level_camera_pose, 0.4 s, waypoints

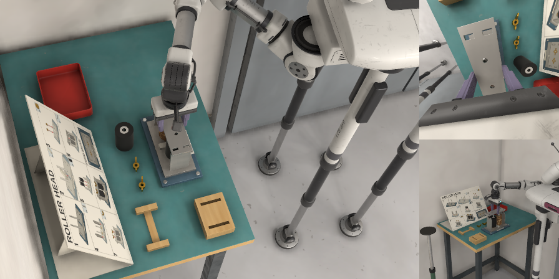R 47 1542 901, 0 100 0, -95 0 -32, 55. Camera 1701, 8 87 48, 100 -9 0
R512886475500600500405500468055

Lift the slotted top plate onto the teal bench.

R505884437500600500405500468045
